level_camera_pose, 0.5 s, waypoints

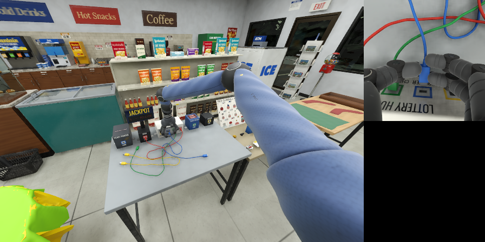R -97 638 755, 4 100 1, -92 4 -38, 6, tips 0 -16 159, 15 10 161, -15 16 160. Base. Head -14 33. Camera 686, 0 55 83, 100 0 0
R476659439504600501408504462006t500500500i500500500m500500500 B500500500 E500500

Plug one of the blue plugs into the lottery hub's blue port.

R474659442504600501408504462000t500525483i500478485m500478487 E502500
